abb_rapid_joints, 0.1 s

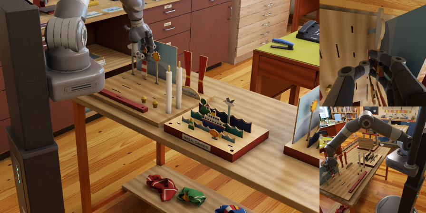R joints -55 55 -19 80 5 42 6, 598 456 148, 22 7 -97, 93 28 23, 0, tips 0 -7 173, 30 -3 173, 0 15 180, -30 -1 174. Torso joints 874. Base. Camera -412 -1423 917, 45 77 -44, 86 -50 0
MoveAbsJ [-54.5,55.1,-18.9,79.7,5.1,41.8,5.7], vmax, fine, tool0;
g_MoveTo 0.0;
Set_thumb [0.0,-6.8,173.2];
Set_index [30.3,-3.3,173.0];
Set_middle [0.0,14.7,179.6];
Set_ring [-30.3,-1.0,173.6];
Set_torso [873.6];
Set_base [0.0,0.0,0.0];

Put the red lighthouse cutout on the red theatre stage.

MoveAbsJ [-54.5,54.8,-18.9,79.7,5.0,42.1,5.6], vmax, fine, tool0;
Set_thumb [0.0,6.8,165.9];
Set_index [30.3,-3.0,172.8];
Set_middle [0.0,-6.9,170.8];
Set_ring [-30.3,-0.8,173.4];
Set_base [-0.1,0.0,0.0];
